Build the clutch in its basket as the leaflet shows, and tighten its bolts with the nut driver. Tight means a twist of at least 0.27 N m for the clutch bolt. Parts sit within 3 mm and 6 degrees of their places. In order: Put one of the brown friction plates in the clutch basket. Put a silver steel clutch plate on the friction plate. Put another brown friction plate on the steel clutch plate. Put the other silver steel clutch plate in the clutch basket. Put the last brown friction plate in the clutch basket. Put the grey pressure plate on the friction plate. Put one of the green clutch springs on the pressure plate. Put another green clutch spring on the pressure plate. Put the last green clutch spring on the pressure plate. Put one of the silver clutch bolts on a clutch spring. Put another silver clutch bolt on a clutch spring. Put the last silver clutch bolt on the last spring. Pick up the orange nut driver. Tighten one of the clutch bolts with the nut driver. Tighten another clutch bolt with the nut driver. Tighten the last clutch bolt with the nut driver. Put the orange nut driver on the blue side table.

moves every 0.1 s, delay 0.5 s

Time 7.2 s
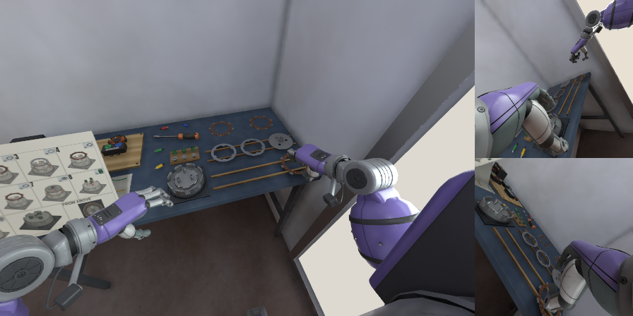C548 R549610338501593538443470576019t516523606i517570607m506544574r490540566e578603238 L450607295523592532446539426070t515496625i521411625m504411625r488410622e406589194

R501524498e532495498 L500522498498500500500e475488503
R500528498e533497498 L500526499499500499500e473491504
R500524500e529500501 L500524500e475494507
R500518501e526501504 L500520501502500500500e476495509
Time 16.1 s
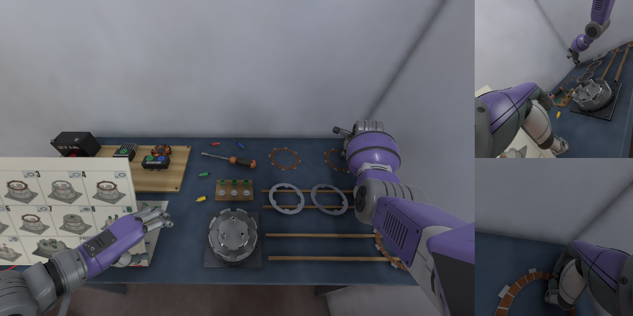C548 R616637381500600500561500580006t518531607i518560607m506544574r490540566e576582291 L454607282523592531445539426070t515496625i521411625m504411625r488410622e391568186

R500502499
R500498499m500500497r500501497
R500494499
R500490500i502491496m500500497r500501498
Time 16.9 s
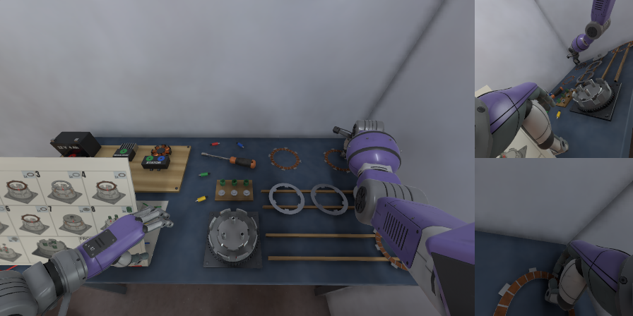C548 R616636380500600500561500580006t518531607i518560608m506544566r490541558e576582290 L454607282523592531445539426070t515496625i521411625m504411625r488410622e391568186

R476479485501500499500
R473478484
R473478484501500499500
R473478484501500499500
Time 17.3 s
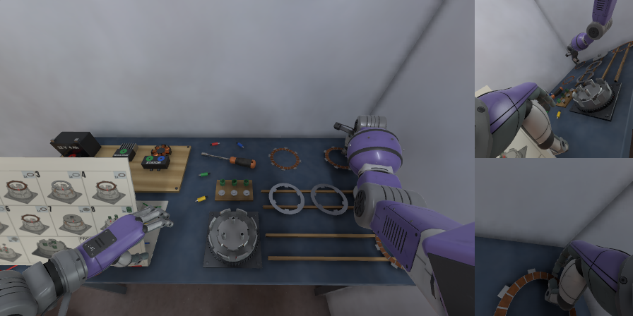C548 R613631379500600500561500580006t518531607i519560608m506545564r490542556e575585288 L454607282523592531445539426070t515496625i521411625m504411625r488410622e391568186

R473479484501500499500
R471480483501499499500
R470484482500496499500
R465488479500492500500
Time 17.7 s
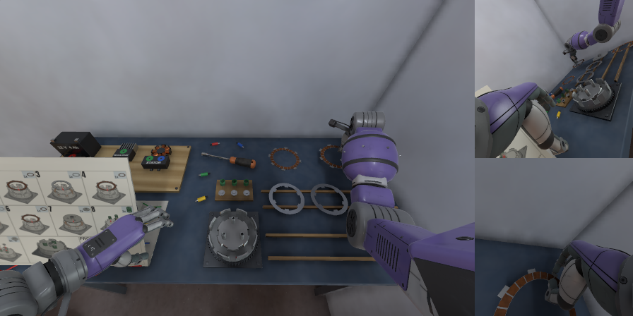C548 R603622373502600503561497579006t518531607i519560608m506545563r490542556e570593281 L454607282523592531445539426070t515496625i521411625m504411625r488410622e391568186

R459492476500487500500
R456497473499484500500
R453500472499482500500
R452501472499481501500
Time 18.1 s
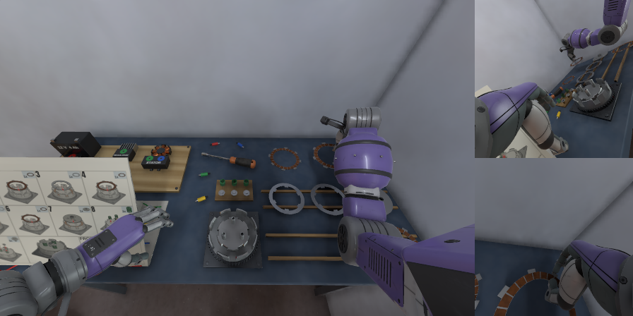C548 R591614366503600505559494581006t518531607i519560608m506545563r490542556e566597276 L454607282523592531445539426070t515496625i521411625m504411625r488410622e391568186

R452501472499480501500e502509475
R452500472500480500500e511506477
R452501472499480500500e508505478
R453501472499480501500
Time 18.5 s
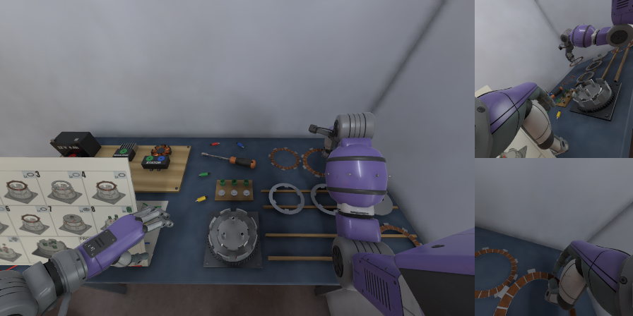C548 R574611355503600505541494591006t518531607i519560608m506545563r490542556e562603266 L454607282523592531445539426070t515496625i521411625m504411625r488410622e391568186

R452501472499480501500
R451502472500480500500
R451500472500481500500e503502488
R452500472499481501500e510499493
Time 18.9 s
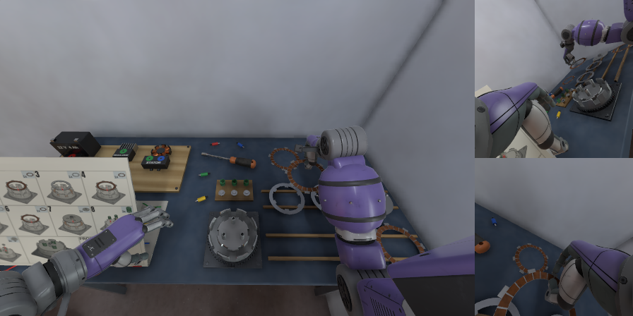C548 R554611343502600506515494599006t518531607i519560608m506545563r490542556e564606256 L454607282523592531445539426070t515496625i521411625m504411625r488410622e391568186

R453501471499481501500e506500495
R453501471499480501500
R452501472500480500500
R453500473500481500500
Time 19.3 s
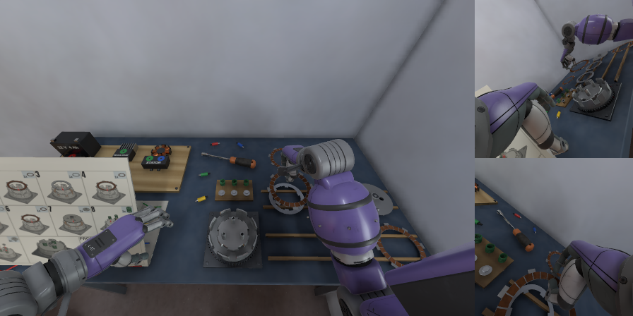C548 R534612332500600506487494599006t518531607i519560608m506545563r490542556e563607249 L454607282523592531445539426070t515496625i521411625m504411625r488410622e391568186

R453500473500481501500
R453500473499481501500e497499510
R455500474499482500500e498498514
R464501478499485500500e494499510
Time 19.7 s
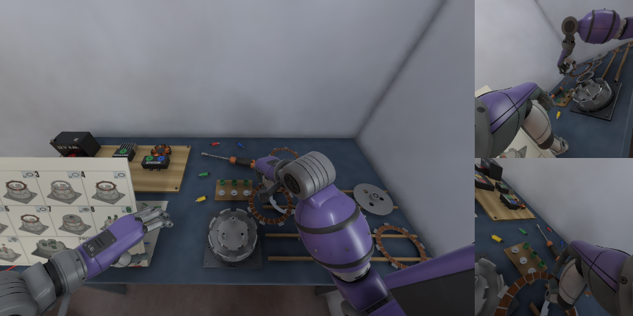C548 R514612320498600505461495592006t518531607i519560608m506545563r490542556e563608247 L454607282523592531445539426070t515496625i521411625m504411625r488410622e391568186

R473501483500489501500
R486500491500494501500
R495500497
hold
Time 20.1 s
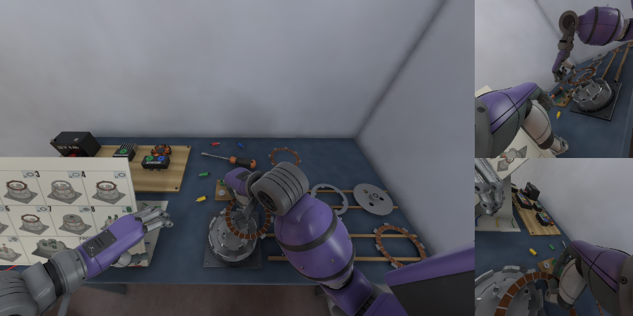C548 R495612309497600505438495578006t518531607i519560608m506545563r490542556e560608251 L454607282523592531445539426070t515496625i521411625m504411625r488410622e391568186

hold
hold
hold
hold
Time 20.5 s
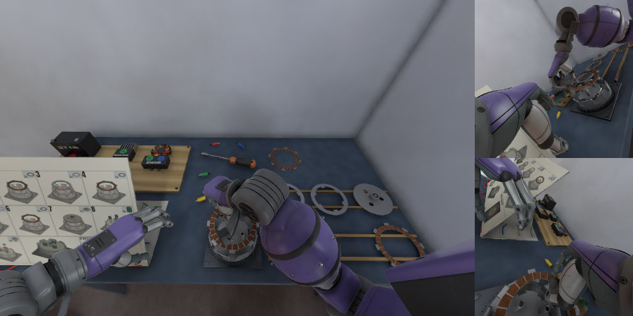C548 R488612304496600504430494571006t518531607i519560608m506545563r490542556e557608251 L454607282523592531445539426070t515496625i521411625m504411625r488410622e391568186

R500508500498499503500
R500517500497498505500
R501520500497499505500
R500516500
R500514500
R500514500
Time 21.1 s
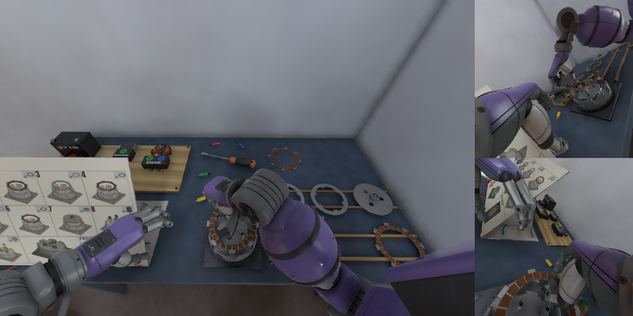C548 R488613304495600503430494571006t518531607i519560608m506545563r490542556e558608250 L454607282523592531445539426070t515496625i521411625m504411625r488410622e391568186

R500514500
R500513499
R500509499
R500503500
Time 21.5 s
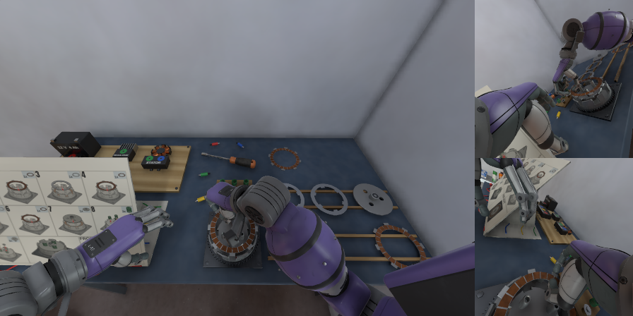C548 R487621304490600500429493571006t518531607i519560608m506545563r490542556e562608246 L454607282523592531445539426070t515496625i521411625m504411625r488410622e391568186

hold
hold
hold
hold
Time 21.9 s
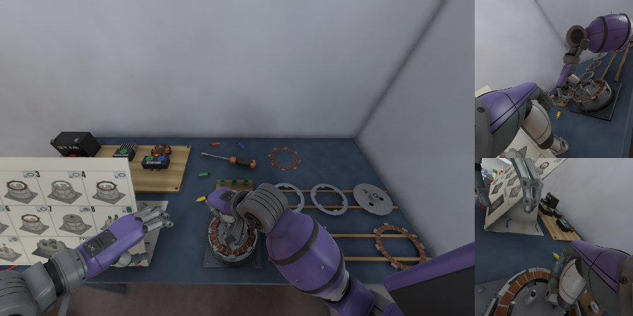C548 R488626304490600500430493571006t518532607i519560609m506545563r490542556e563608244 L454607282523592531445539426070t515496625i521411625m504411625r488410622e391568186

hold
Rt500504498i500495497
Rt500500499i500499500
Rt500499500i500501500
Rt500498499i500502500
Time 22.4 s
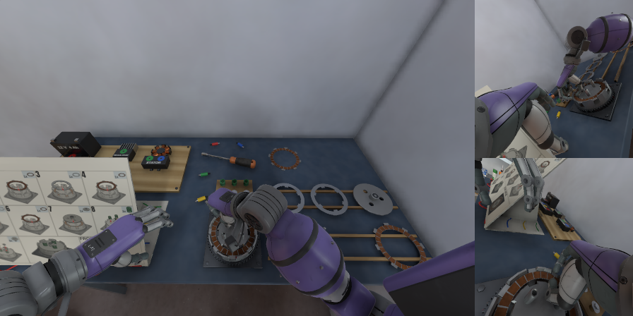C548 R488626304490600500429493571006t518532607i519560609m506545563r490542556e563608244 L454607282523592531445539426070t515496625i521411625m504411625r488410622e391568186

Rt500497500i500503500
Rt500497500i500504500
Rt499496500i499506500m500499504r500499504
Rt499498500m500500506r500499505
Rm500500506r500499505
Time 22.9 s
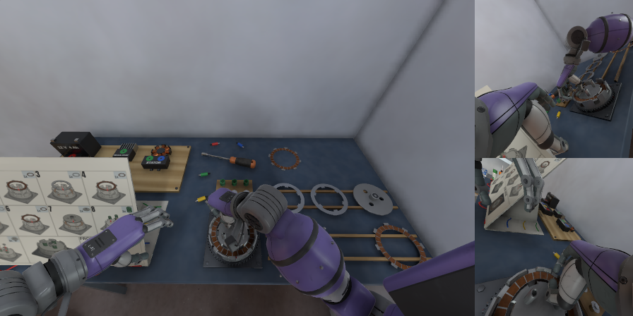C548 R488626304490600501429493571007t518531607i519561608m506545563r490542556e563608244 L454607282523592531445539426070t515496625i521411625m504411625r488410622e391568186

Rm500500506r500499506
Ri500500499m500499505r500499505
hold
hold
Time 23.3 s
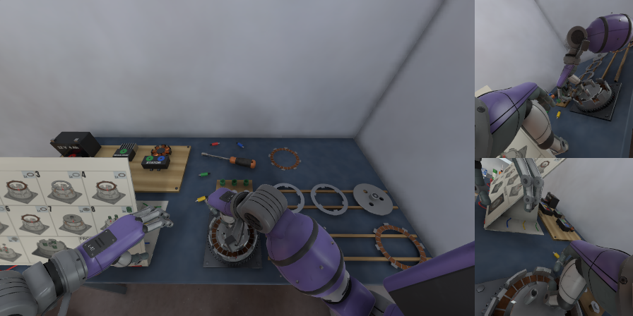C548 R488626304490600500430493571014t518526607i518566608m506544566r490542558e563608244 L454607282523592531445539426070t515496625i521411625m504411625r488410622e391568186

R500488500r500500501
R502476501501498500500
R509472504504493499500
R519479507507486498500
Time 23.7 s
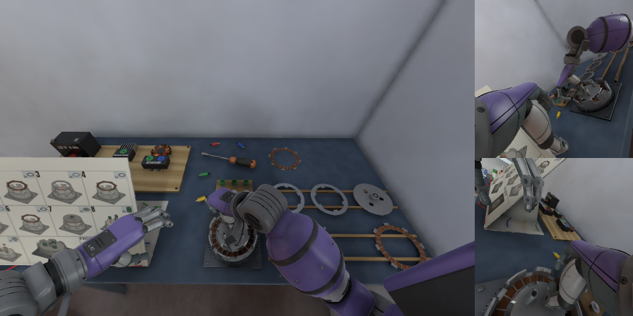C548 R488626304490600500430493571015t517526607i518568608m506543573r490540565e563608244 L454607282523592531445539426070t515496625i521411625m504411625r488410622e391568186

R528487510509480497500
R532494511511477496500
R534496512512476496500
R534498511512476496500
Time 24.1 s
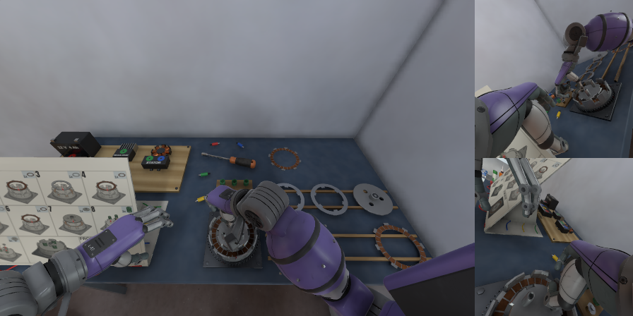C548 R488619304490599501428492569015t517526607i518568607m506543574r490540566e564607248 L454607282523592531445539426070t515496625i521411625m504411625r488410622e391568186

R535498512512476497500e546471506
R536499512512476497500
R539501513512476496500
R542503515510477496500
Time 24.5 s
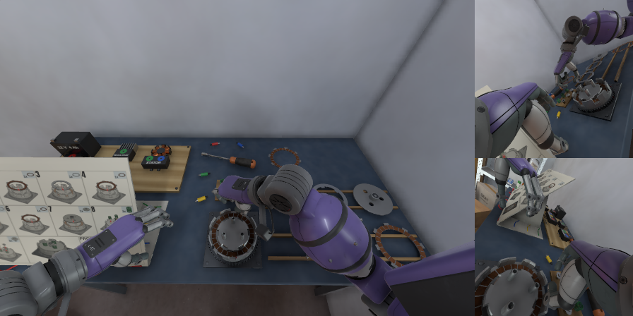C548 R500614308493599513411488544015t517526607i518568607m506543574r490540566e582600255 L454607282523592531445539426070t515496625i521411625m504411625r488410622e391568186

R546509519499480494500e524467513
R551513523489483491500e511476524
R553515524484485489500e500484529
R551517522484487490500
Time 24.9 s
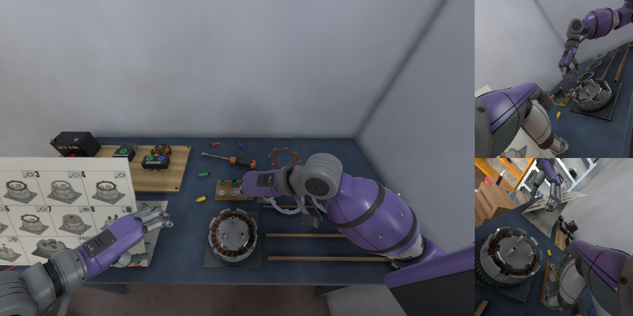C548 R514613314491596528401488509015t517526607i518568607m506543574r490540566e601586257 L454607282523592531446539426070t515496625i521411625m504411625r488410622e391568186

R546518520486489491500
R537521516489491493500
R522522509493494495500
R510522504
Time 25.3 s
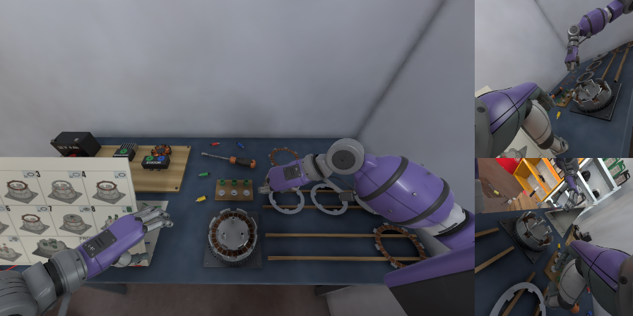C548 R534618322493597521402497482015t517526607i518568607m506543574r490540566e607575264 L454607282523592531446539426070t515496625i521411625m504411625r488410622e391568186

R502514500499499498500
R500506500
hold
hold
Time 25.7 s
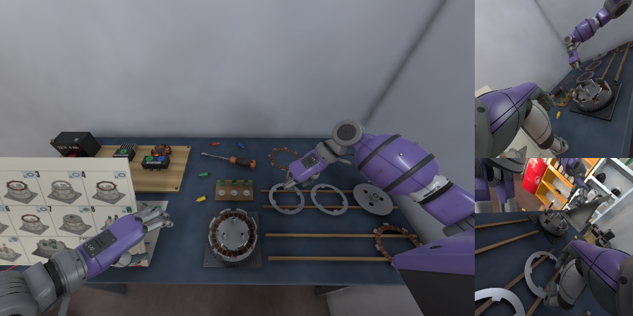C548 R552625329501600503406502467015t517526607i518568607m506543574r490540566e603575273 L454607282523592531445539426070t515496625i521411625m504411625r488410622e391568186

hold
R500505499
R501511499
R501513500
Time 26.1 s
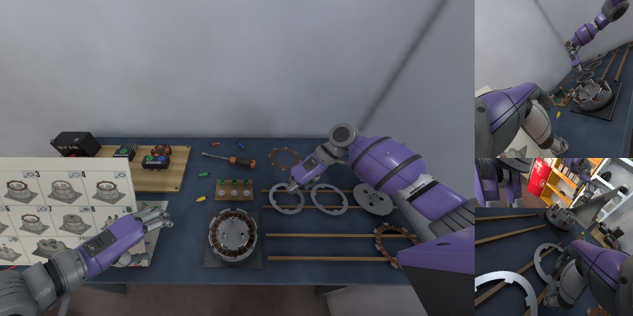C548 R554630329503600501406504466015t517526607i518568607m506543574r490540566e601576274 L454607282523592531445539426070t515496625i521411625m504411625r488410622e391568186

R500511500
R499507500
hold
hold
hold
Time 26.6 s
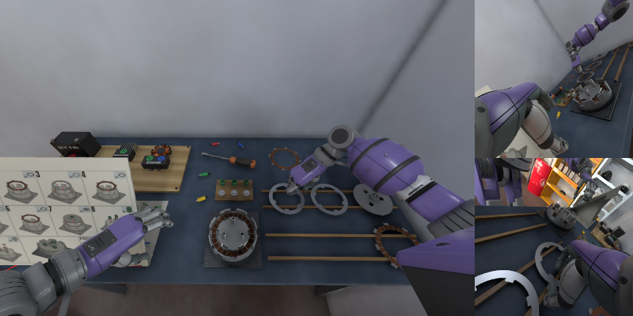C548 R554633329503600501406504466015t517526607i518568607m506543574r490540566e601577274 L454607282523592531445539426070t515496625i521411625m504411625r488410622e391568186

Rt500505500i500495500
hold
Ri500495500
Ri501495500
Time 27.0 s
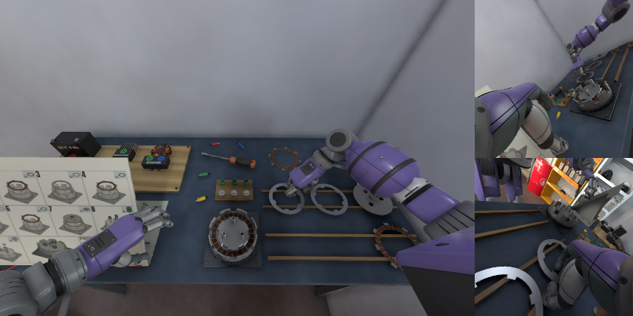C548 R554635329504600501406504466014t517526606i518568607m506543574r490540566e600577274 L454607282523592531445539426070t515496625i521411625m504411625r488410622e391568186

Ri501495500
Rt501502501i501495500
Rt500503501i500495500
Rt501500501i500499500
Rt500502499i500498498m500500499r500500499
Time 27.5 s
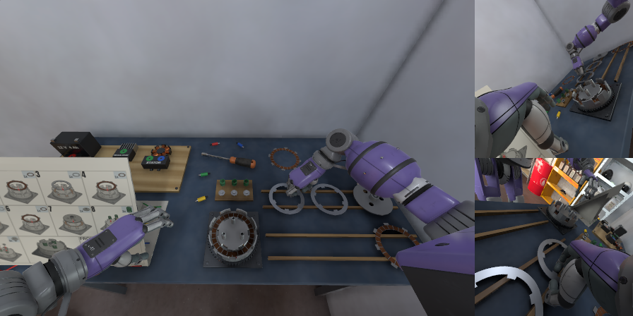C548 R554635329504600501406504466007t517530606i518562608m506543574r490540566e600577274 L454607282523592531445539426070t515496625i521411625m504411625r488410622e391568186

Rt501505498i501495497m500500497r500500497
Rt501506497i501494496
Rm500500497r500500497
Rm500500497r500500497
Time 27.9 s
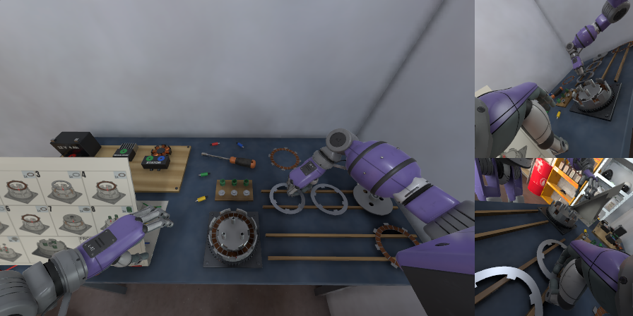C548 R554635329504600501406504466005t517531606i518558608m506543574r490540566e600577274 L454607282523592531445539426070t515496625i521411625m504411625r488410622e391568186

Rt500504498m500500497
Rm500500497r500500497
hold
R500502500m500500497r500501497
R500500500
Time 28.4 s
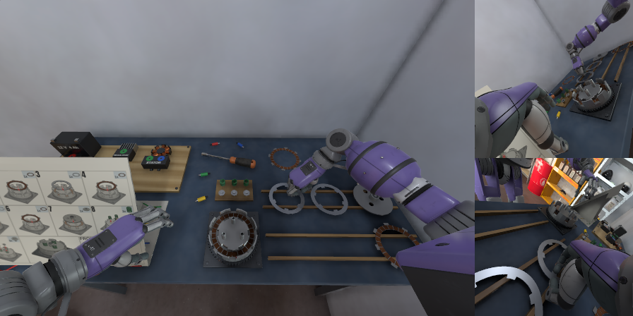C548 R554635329504600501406504466004t518533606i518559607m506543570r490540562e600577274 L454607282523592531445539426070t515496625i521411625m504411625r488410622e391568186

R500496500
R500492500m500501498r500501499
R500489500
R498487499499500500500
